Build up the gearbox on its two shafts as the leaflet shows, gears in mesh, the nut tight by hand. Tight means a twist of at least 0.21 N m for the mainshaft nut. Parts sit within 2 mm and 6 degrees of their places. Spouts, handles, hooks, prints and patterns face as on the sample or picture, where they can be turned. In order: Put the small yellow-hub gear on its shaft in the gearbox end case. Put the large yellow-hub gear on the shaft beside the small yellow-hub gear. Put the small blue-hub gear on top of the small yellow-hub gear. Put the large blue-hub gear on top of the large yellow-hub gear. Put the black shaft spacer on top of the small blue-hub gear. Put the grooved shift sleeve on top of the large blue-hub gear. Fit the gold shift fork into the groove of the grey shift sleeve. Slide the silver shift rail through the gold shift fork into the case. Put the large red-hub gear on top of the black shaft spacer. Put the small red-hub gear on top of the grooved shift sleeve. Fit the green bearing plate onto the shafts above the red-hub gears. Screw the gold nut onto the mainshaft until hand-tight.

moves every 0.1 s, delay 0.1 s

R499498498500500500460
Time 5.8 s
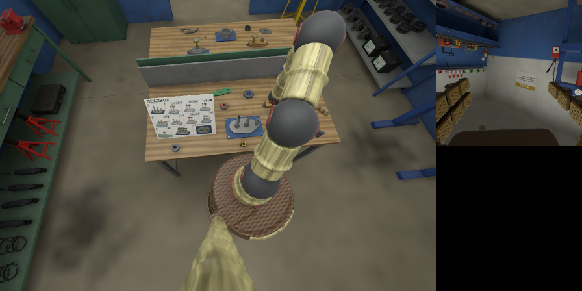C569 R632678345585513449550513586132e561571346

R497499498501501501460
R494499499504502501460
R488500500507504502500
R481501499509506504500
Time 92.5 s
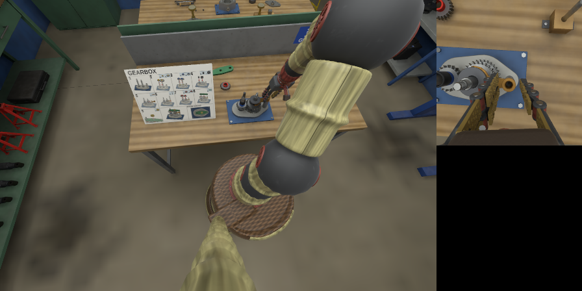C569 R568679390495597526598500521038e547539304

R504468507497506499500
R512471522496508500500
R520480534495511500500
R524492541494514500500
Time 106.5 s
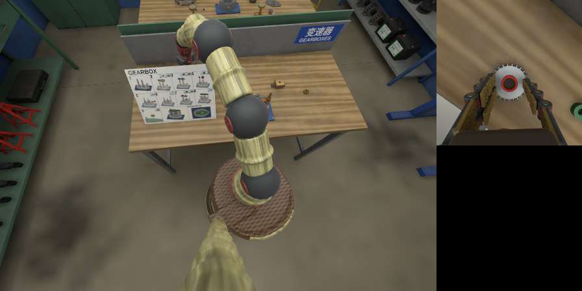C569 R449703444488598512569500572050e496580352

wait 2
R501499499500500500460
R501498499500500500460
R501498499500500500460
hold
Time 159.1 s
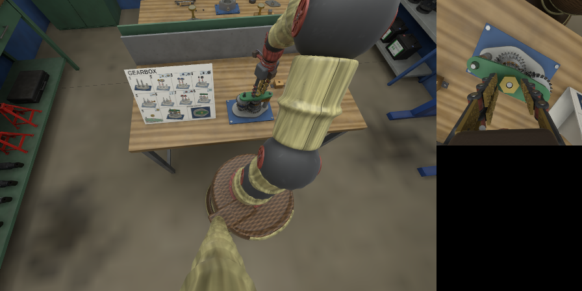C569 R550670389499600500427499432043e540537306

R500498499500446500500
R500498499500447500500
R500499499501447500500
R499499498501447500500
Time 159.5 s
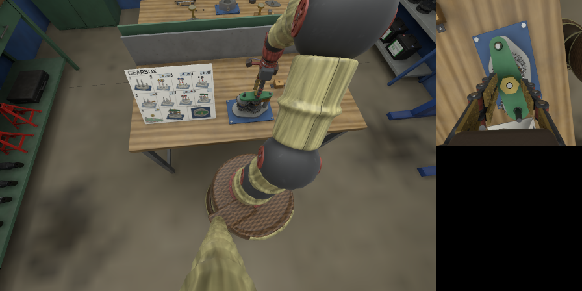C569 R551670389499600500498500400043e540537306

R499498498500447500500
R500498499500447500500
R500498499501446500500
R500499499501446499500
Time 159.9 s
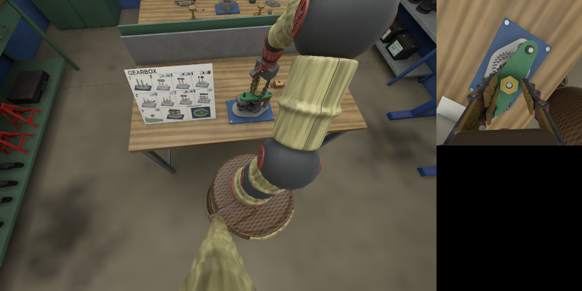C569 R551670389499600500571501429043e540537306

R500498498500447499500
R499498499500447500500
R499498499501447500500
R500499499501447500500
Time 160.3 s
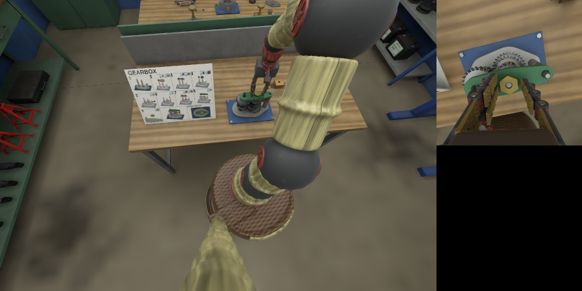C569 R550670389499600500600501503043e540537306

R500499498500447499500
R500498499500446499500
R500498499501446500500
R500498499501447500500
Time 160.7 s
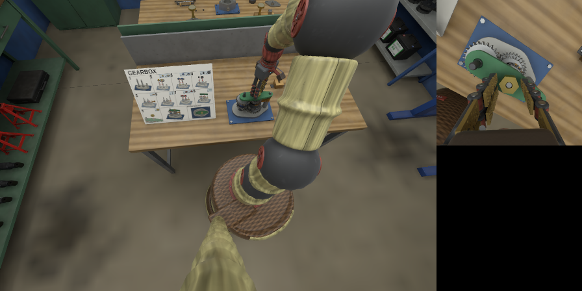C569 R551670389500600500567500574043e540537306

R500499498500447500500
R499498498500447500500
R499498499501447500500
R499498499501450500500
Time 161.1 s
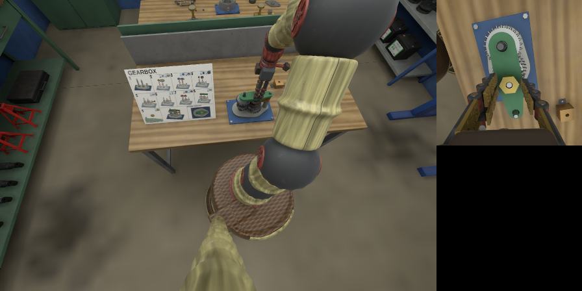C569 R551670389499600500494500600043e540537306

R500499498500469499500
R500499498500489499500
hold
hold
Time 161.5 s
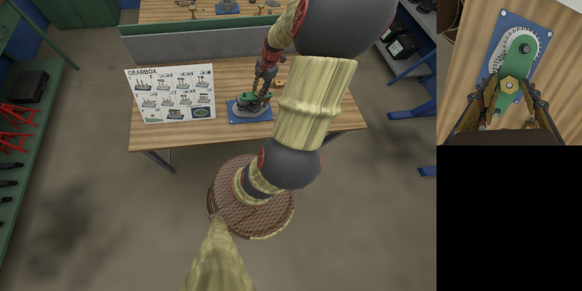C569 R551670389500600500448500585043e540537306

hold
hold
R500498499500500500460
R500498499500500500460
R499498499500500500460
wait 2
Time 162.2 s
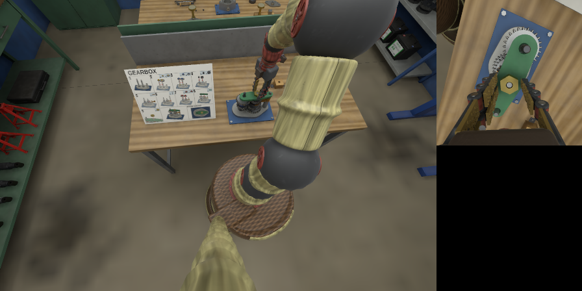C569 R551670389500600500448500585043e540537306

R500498499501500500460
hold
hold
hold
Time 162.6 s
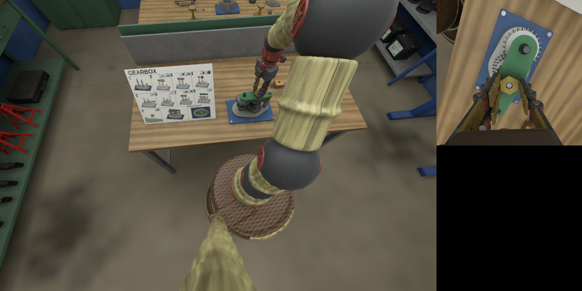C569 R551670389500600500448499585032e540537306

hold
hold
hold
R500498499500523500500
R500499499500545501500
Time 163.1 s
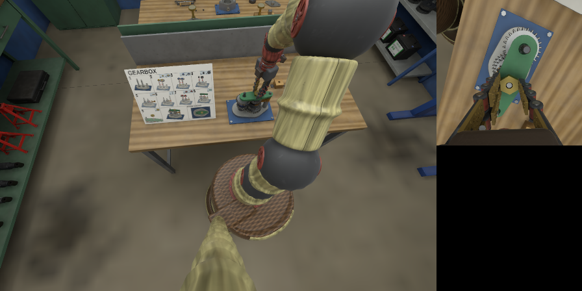C569 R551670389500600500448499585031e540537306

R500499499500552501500
R500499499500553500500
R500499499500554500500
R500499499500554501500
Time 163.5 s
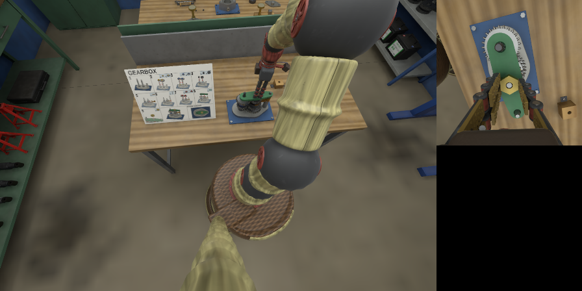C569 R551670389500600500518500598031e540537306

R500498499500553501500
R500498499500553501500
R500499499500553501500
R500499499500553501500
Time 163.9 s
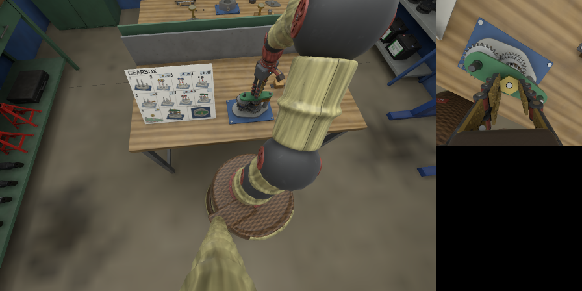C569 R551670389500600500583500555031e540537306

R500499499500554501500
R500499499500554501500
R500499499500553501500
R500499499500553501500
